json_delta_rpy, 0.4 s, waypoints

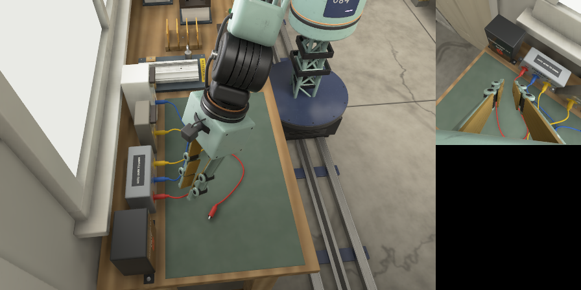R 846 -600 851, 16 -32 -93, -88 -47 1, 27. Base. Camera 1226 -573 1546, -58 6 -82, 10 100 0

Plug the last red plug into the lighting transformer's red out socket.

{"arm": {"position": {"x": 13.8, "y": 49.2, "z": -15.4}, "rotation": {"roll": 0.4, "pitch": 0.0, "yaw": 27.8}}, "base": {"forward": -0.1, "left": 0.1, "turn_left": 0.0}}
